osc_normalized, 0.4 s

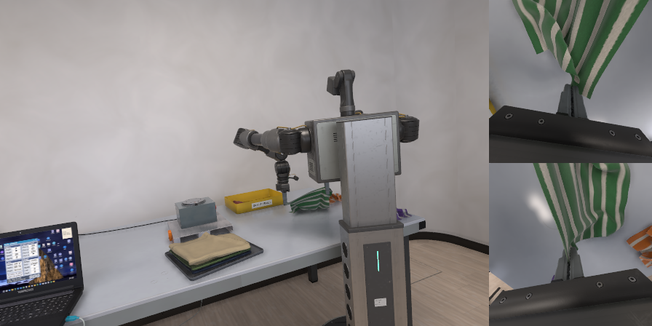R 403 24 130, 0 0 -100, 100 0 0, 2. L 414 272 94, 0 0 -100, -100 -7 0, 2. Base. Camera -1228 448 545, 99 2 -12, 1 -99 -11

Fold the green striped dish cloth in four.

[-0.255, 0.001, -0.214, 0.000, 0.000, 0.000, 1.00, -0.244, 0.002, -0.153, 0.000, 0.000, 0.000, 1.00, 0.000, 0.000, 0.000]
